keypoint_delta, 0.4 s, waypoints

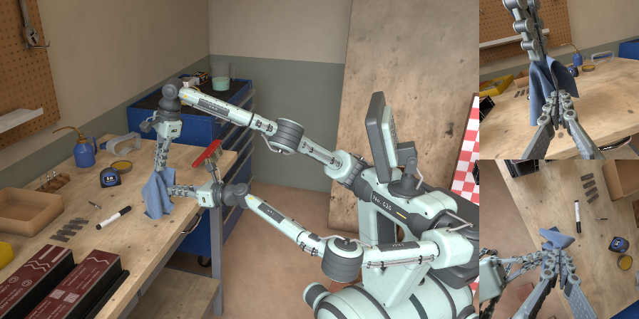R -241 575 1132, -24 97 4, -60 -17 78, 2. L -205 665 1135, -88 18 44, 45 0 90, 1. Camera 926, 0 44 90, 100 0 0

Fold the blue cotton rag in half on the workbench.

R499500504501501497497499505 L500498501498501495502499503
